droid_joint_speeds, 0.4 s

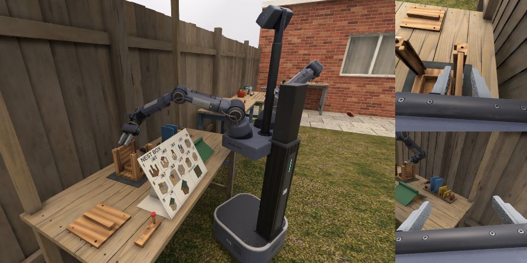R joints -38 -33 -97 111 35 87 35, 257 -390 404, 63 77 -7, 74 -58 35, 110. L joints 39 61 -5 42 111 -67 106, 436 754 185, -36 69 -63, 89 46 0, 35. Torso joints 581. Base. Camera -634 1041 641, 73 -58 -35, -62 -78 0

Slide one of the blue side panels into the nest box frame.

[0.00, 0.00, 0.00, 0.00, 0.00, 0.00, 0.00, 0.00, -0.25, -0.63, -0.07, 0.82, -0.12, 0.30, -0.05, 0.68, -0.001, 0.000, 0.000, 0.000]
